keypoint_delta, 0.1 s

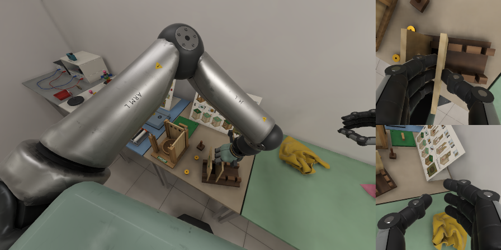R 525 319 273, -41 58 70, 66 -35 67, 17, tips 0 -18 145, 23 16 146, 0 16 146, -23 16 146. L 160 559 281, -14 96 25, 98 17 -8, 2, tips 0 11 144, 23 -8 146, 0 -9 146, -23 -9 146. Base. Head 20 48. Camera 729, 0 75 66, 100 0 0

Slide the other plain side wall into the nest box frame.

R500500500497502497503499503t500500500i500500500m500500500r500500500 L500499500496500501505501500t500477488i500511495m500510495r500511495 B500500500
